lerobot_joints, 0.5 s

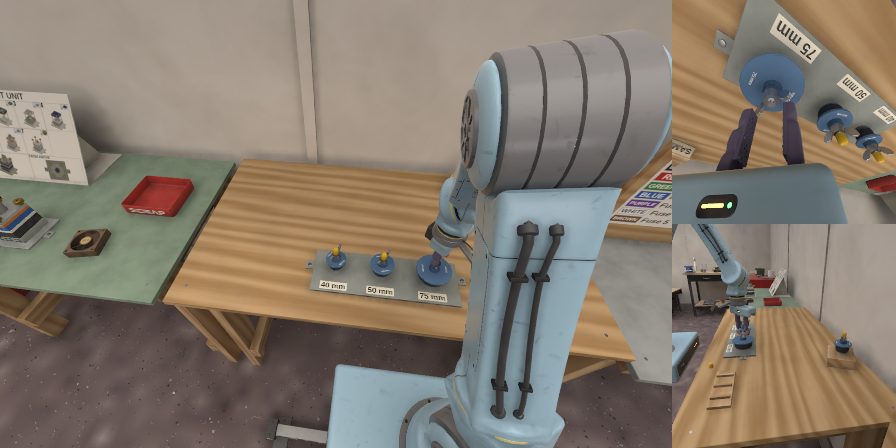R joints -32 20 -37 133 13 38 -80, 409 4 102, -1 0 -100, -73 69 1, 32. Torso joints 508. Base. Camera 17 194 652, 65 8 -76, 12 -99 0
{"j1.pos": -31.5, "j2.pos": 20.5, "j3.pos": -36.8, "j4.pos": 133.0, "j5.pos": 13.1, "j6.pos": 38.3, "j7.pos": -79.5, "grip.pos": 44, "t1.pos": 507.9, "forward.pos": 0.0, "left.pos": 0.0, "turn_left.pos": 0.0}

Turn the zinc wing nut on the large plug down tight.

{"j1.pos": -14.6, "j2.pos": 17.6, "j3.pos": -19.3, "j4.pos": 133.8, "j5.pos": 2.9, "j6.pos": 34.9, "j7.pos": -131.9, "grip.pos": 44, "t1.pos": 508.2, "forward.pos": 0.0, "left.pos": -0.2, "turn_left.pos": 0.0}
